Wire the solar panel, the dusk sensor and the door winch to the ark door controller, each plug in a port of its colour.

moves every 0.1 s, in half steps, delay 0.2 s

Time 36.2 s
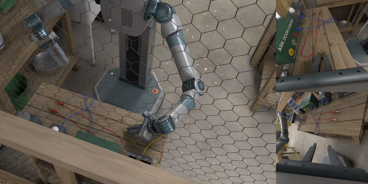C554 R412820523556571456428567518050e351824615 L501847434435572525536500593011e589820487

hold
L500490500
L500482500500496500500
L497472497503488501500
L494464496505478502500
L489462490509464505500
L485464485512452508500
L481470482515442509500
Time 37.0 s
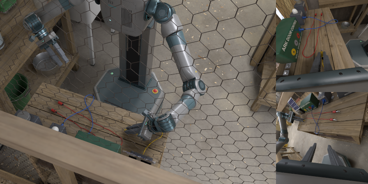C554 R412820523556571456428567518050e351824615 L501843433433571521529498596011e591819487

L480472478515436509500
L482474477517432508500e522524530
L481476476517432508500
L483482475517432508500
L483488475517432508500
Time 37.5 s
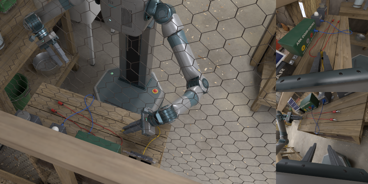C554 R412820523556571456428567518050e351825615 L497837428425567498486488598011e597823493

L485494476517430508500
L485498476515430509500
L486504478515430509500e470540515
L488506477515432509500e455546511
L488508477517434508500
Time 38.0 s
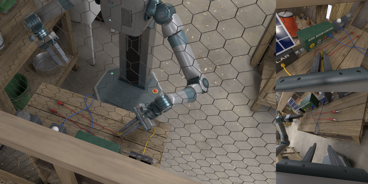C554 R412820523556571456428567518050e351825615 L493835423430565469442475578011e596828497

L489508474517436508500
L492508475514446507500
L492508477511456504500
L496506480506470504500
L496504486503482503500
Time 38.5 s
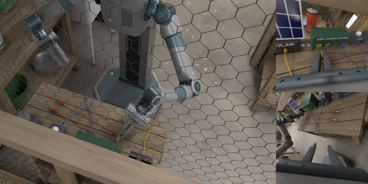C554 R412820523556571456428567518050e351825615 L491837418445566448417464543011e585836498

L499502492
L499500498500496500500
L500498500
hold
hold
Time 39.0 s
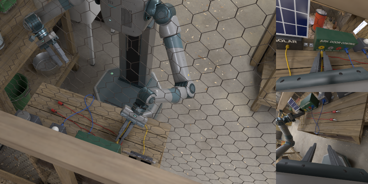C554 R412820523556571456428567518050e351825615 L490839415451566444413462532011e581838497

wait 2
L499498498
L497498493
L494498485
L491498480
L492500477
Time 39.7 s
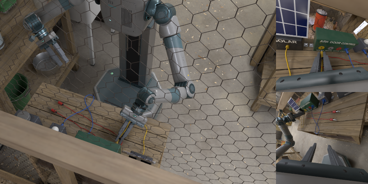C554 R412820523556571456428567518050e351825615 L490838414451566444413463532011e580837497

L492498477
L494498476498500501500
L494496470496498502500
L494498470494498502500
L493498468
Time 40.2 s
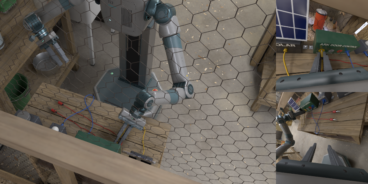C554 R412820523556571456428567518050e351825615 L488839411451567445413463532011e578836495

L495498474
hold
hold
hold
L497500484
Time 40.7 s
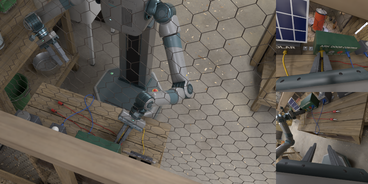C554 R412820524556571456428567518050e351825615 L488838409450567445413462533011e577836494

L501500491494496502500
L501500497496498502500
L502498504498498501500
L502498506
hold
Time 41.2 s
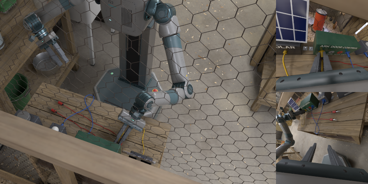C554 R412820523556571456428568518050e351825615 L488838409450567445413462532011e577836494

hold
hold
L501498502
L500498500500500500513
hold
hold
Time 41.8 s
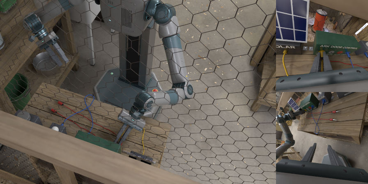C554 R412820523556571456428567518050e351825615 L488838410451567444413462532011e577836494

hold
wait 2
L504492505500502500500
L505486511499504498500
L500476520497512497500
L489470531496520495503
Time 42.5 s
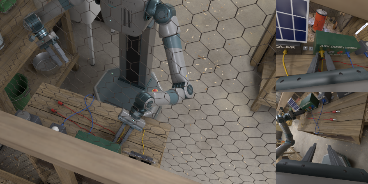C554 R412820523556571456428567518050e351825615 L488838410450567445413462532024e577836494

L466468543493534494500
L438470553491546493500
L409480561489558490500
L388488568488566488500
L374492572486570488500
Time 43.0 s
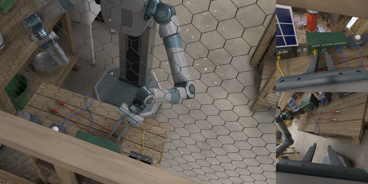C554 R412820523556571456428567518050e351825615 L482833417443567452420468551027e579833492

L370494573486572488500
L373496574486574488500e416476462
L373498574486574487500
L376502575486574487500
L376506575486572487500
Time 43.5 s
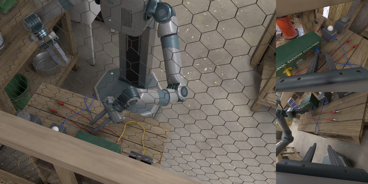C554 R412820523556571456428567518050e351824615 L453832433431570481458482589027e564827483

L378510575486572487500
L379512572486572488500
L379512572486572488500e364456482
L382514570486570488500e358452489
L391512566486566488500e361450497
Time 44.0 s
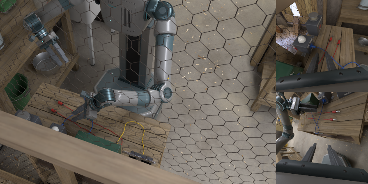C554 R412820523556571456428567518050e351824615 L427834449436576510508494599027e540818477

L407510557487558490500
L432506545490544491500
L454504531493530494500
L477502517
hold
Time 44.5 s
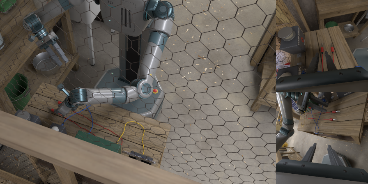C554 R412820523556571456428568518050e351825615 L408837460449582527545499589027e516809477

hold
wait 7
L504498500
hold
hold
hold
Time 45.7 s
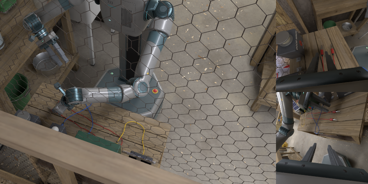C554 R412820523556571456428568518050e351825615 L407837461450582527548500588027e514808477

L499506503500502500500
L493514505500504500497
L488528507500506500500
L484536509
L484538509500504500500
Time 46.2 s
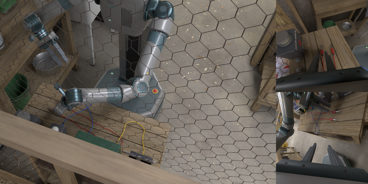C554 R412820523556571456428568518050e351825615 L406840461450582528549500587024e513808478

L487534510
L492524508
L495518504
hold
hold
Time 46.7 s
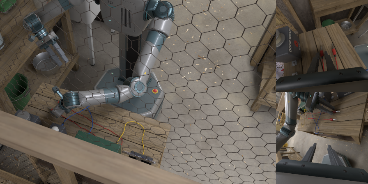C554 R412820523556571456428568518050e351825615 L403847462451582529551499586024e511810480

hold
L503498503498500501476
hold
hold
L503498501
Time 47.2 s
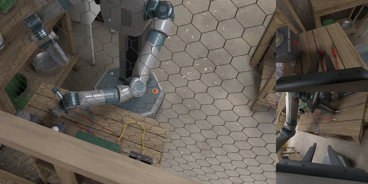C554 R412820523556571456428568518050e351825615 L403847463451582529551500586013e511811480

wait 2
L503490501501498502500
L500480500503496501500
L496468502505486502500
L492462501507474501500
L484462503510458502500
L477466503513444505500e509528511
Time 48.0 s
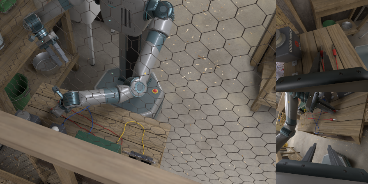C554 R412820523556571456428568518050e351825615 L402844463449581528547499588013e511810479

L470470502514434507500e508538518
L468476503517430508500
L468476503517428508500
L470478502518428507500
L472482501518426507500
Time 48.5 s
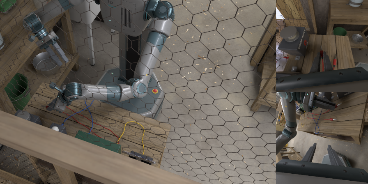C554 R412820523556571456428568518050e351824615 L397838463438578512507491599013e513817482

L472486501517426508500e467532534
L472494501516426506500e459534542
L472500501516426506500
L474504500518426505500
L477506501518426505500e452504530
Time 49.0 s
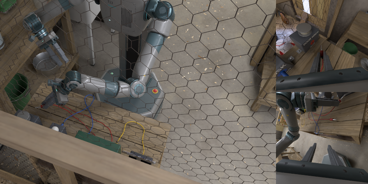C554 R412820523556571456428568518050e351825615 L390836463435575487457478587013e507824490

L478506501516428506500e457484512
L480506498516430506500e461468500
L482508495514440507500e462464497
L484508489511450506500e465462495
L492506486508466503500e475466493
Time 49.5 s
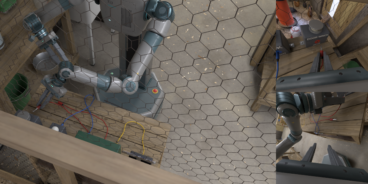C554 R412820523556571456428568518050e351825615 L385837463445575464421466551013e498822493

L497504488505478502500e483472492
L501500491
hold
hold
hold
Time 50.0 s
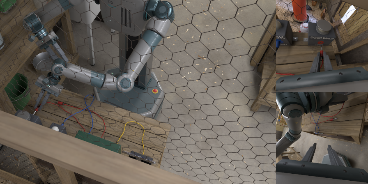C554 R412820523556571456428568518050e351824615 L383839460451576457413463532013e496817492

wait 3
L499498498e496490495
L497498493e496482491
L494498485e496476486
L494496481e496472485
L494498476e496472485
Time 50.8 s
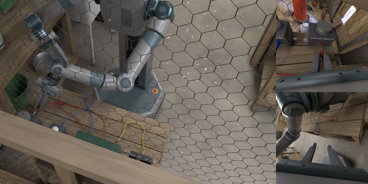C554 R412820523556571456428568518050e351824615 L382839459451576457413463532013e495816491

L494496476e496470485
L494498476e494472487
L493498475e494472487
L493496475e492476492
L494496472499498503500e491482495
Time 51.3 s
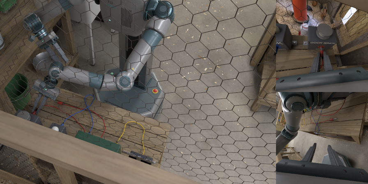C554 R412820523556571456428568518050e351825615 L380839454452576457413463532013e495809487

L494496470496498502500e492482497
L493496468494498502500e495480493
L493498468494498502500e495478493
L494498472494498502500e497478493
Le498484494
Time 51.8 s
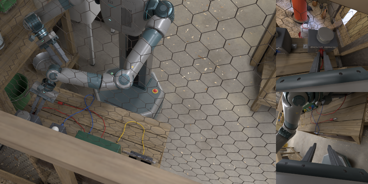C554 R412820523556571456428568518050e351825615 L379839450452576457413463532013e494805486

hold
hold
L496498476
hold
hold
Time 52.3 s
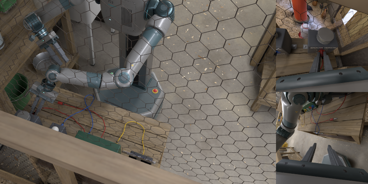C554 R412820524556571456428568518050e351825615 L379839450452577458413463532013e494803485

L497498484495498504500
L500498489
L501498497497498503500
L503498503
L504498505498500501500
hold
L504498505500500500500
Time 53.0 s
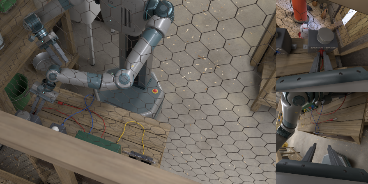C554 R412820523556571456428568518050e351825615 L379839450451576457413462532013e495804484

hold
hold
L503496501
L502496499500500500513
hold
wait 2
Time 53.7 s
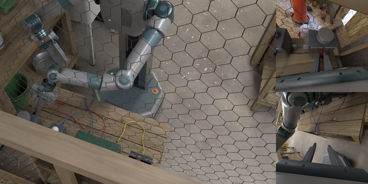C554 R412820523556571456428568518050e351825615 L379839450451576457413462532026e495804485

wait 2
L504492505
L508484509500504500500
L517472514497512499500
L523466518495520498500
L532464523492534497500
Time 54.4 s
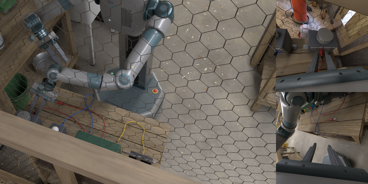C554 R412820523556571456428568518050e351825615 L379837451451576458414463534026e496803484

L537468525489546496503
L541476528487558495500
L543486529485566496500
L546492530484572494500
L548494530484574494500
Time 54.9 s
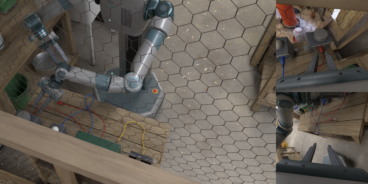C554 R412820523556571456428568518050e351825615 L386832456441575469429469563029e509802477

L548494531484574494500
L548498531484574494500
L549502533484574494500
L551506532482574495500
L551510532483574496500
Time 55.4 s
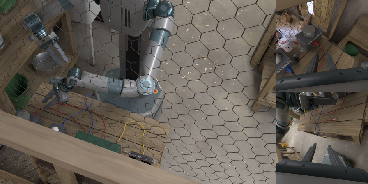C554 R412820523556571456428568518050e351825615 L396832463435575494470482594029e523798471

L555514531485574496500
L555516531484576494500
L557514530484574494500
L552514530484568494500
L547512523485560496500
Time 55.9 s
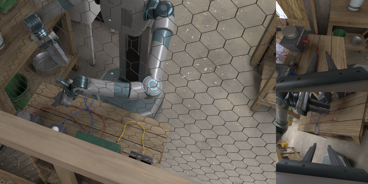C554 R412820523556571456428568518050e351825615 L407835469441579518522494597029e530796469

L537510519489546496500
L527506512492532497500
L517502508497518499500
hold
hold
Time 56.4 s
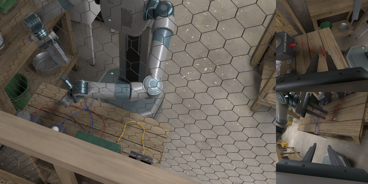C554 R412820523556571456428568518050e351825615 L413837472450582529551500586029e530795468

hold
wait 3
L497506503498492501497
L492514508498480501496
L488528512500468500500
L485538515500460500500
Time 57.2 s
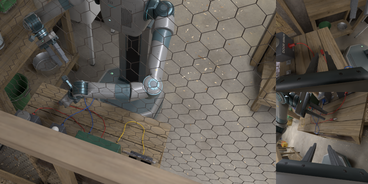C554 R412820523556571456428568518050e351825615 L414838473450582529551500586025e530796468

L484540513500466500500
L485536511500476500500
L490524507
L493520505
hold
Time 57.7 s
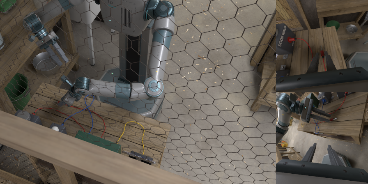C554 R412820523556571456428568518050e351825615 L410845475445582517530500595025e531801470

L501504502500500500475
hold
hold
hold
hold
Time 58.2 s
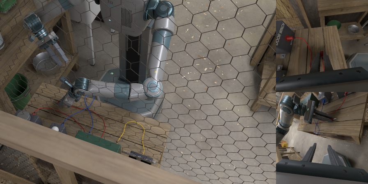C554 R412820523556571456428568518050e351825615 L409847475445582517529500596013e531801470

hold
L503490501501498502500
L506480498501494502500
L517464488504486505500
L534454477509474505500
L558450462517460508500
L577450447522446510500
L592452436524436511500
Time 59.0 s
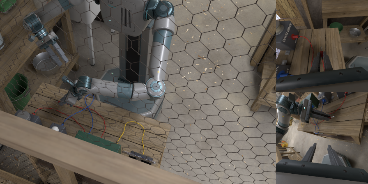C554 R412820523556570456428568518050e351825615 L413841472441580513517496599013e537800469

L601454430525432513500
L604460427525430513500
L605468426525430513500
L607482425525430513500
L609498425528430514500
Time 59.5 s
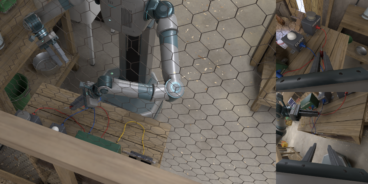C554 R412820523556571456428568518050e351825615 L431833459433574498475480595013e557801469

L611512424528430514500
L613522423525428513500
L610526422525430513500
L603528425523432512500e569518533
L584524433522440510500
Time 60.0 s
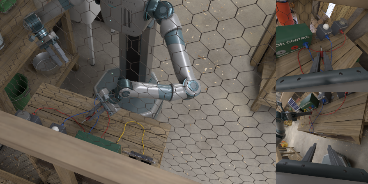C554 R412820523556571456428568518050e351825615 L456834441433570475433458561013e582806477

L563522444517450508500
L537514460511466506500
L517510473506480504500
L505502487503490501500
hold
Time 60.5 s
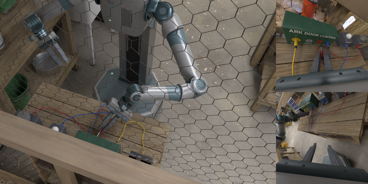C554 R412820523556571456428567518050e351825615 L468839430439569462421448532013e589808480

hold
L501498502
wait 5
L499498503
hold
hold
hold
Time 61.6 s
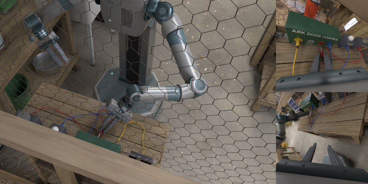C554 R412820523556571456428567518050e351825615 L468839429440570461420447529013e588809480

L498496496
L496496491
L494498485501500502500
L492498482
L490498478
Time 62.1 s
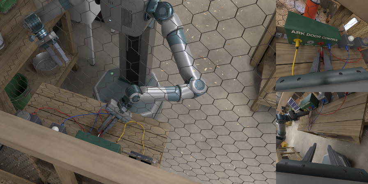C554 R412820523556571456428567518050e351825615 L467839427440570461420447529013e587809480

L490496476
L490498476
L492498475
L492498475
L493498473498500501500
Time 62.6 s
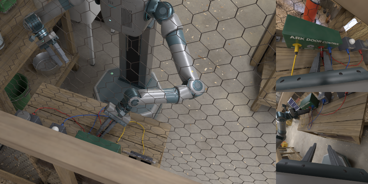C554 R412820523556571456428567518050e351825615 L466839422439570462421447529013e584809478

L492498471496498502500
L491498469
L494498470494496502500
L495498474
L496498476
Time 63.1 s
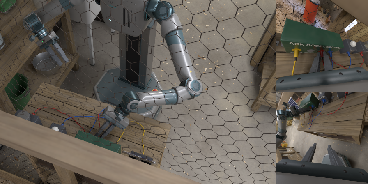C554 R412820523556571456428567518050e351825615 L464839418439570462421446529013e582809477

hold
L496498476
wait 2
L497498484
L498498490496498500500
L501498497
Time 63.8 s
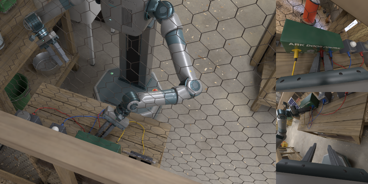C554 R412820524556571456428567518050e351825615 L464839418439570462421446529013e581809477

L502498504498500501500
L502498506
hold
hold
hold
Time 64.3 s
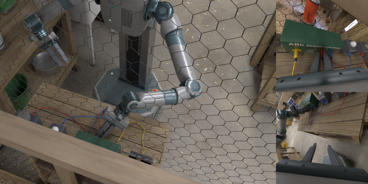C554 R412820523556571456428567518050e351825615 L464839418439569462421447529013e582809477

hold
L501496502
L500496500500500500513
hold
hold
hold
